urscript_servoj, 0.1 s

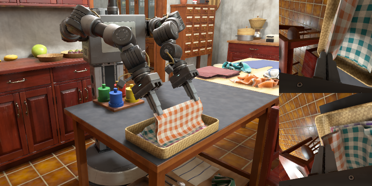R joints 102 8 -129 53 -35 8 -136, 817 -145 117, 59 15 -80, -77 -20 -60, 2. L joints 98 -10 -116 42 -64 -10 70, 768 48 118, 59 15 -80, -77 -20 -60, 2. Torso joints 643. Base. Camera 1449 -531 418, -85 43 -30, 45 89 -1
servoj([1.7747, 0.1319, -2.2595, 0.9168, -0.6070, 0.1341, -2.3715]) # right
rq_move(250) # right
servoj([1.7105, -0.1809, -2.0205, 0.7387, -1.1150, -0.1684, 1.2273]) # left
rq_move(250) # left
set_torso([0.643])
set_base([0.000, 0.000, 0.0000])

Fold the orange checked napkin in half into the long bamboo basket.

servoj([1.7614, 0.1451, -2.2288, 0.9393, -0.6533, 0.1280, -2.3906]) # right
rq_move(244) # right
servoj([1.6970, -0.1796, -2.0055, 0.7475, -1.1380, -0.1467, 1.2312]) # left
rq_move(246) # left
set_base([0.000, 0.000, 0.0001])
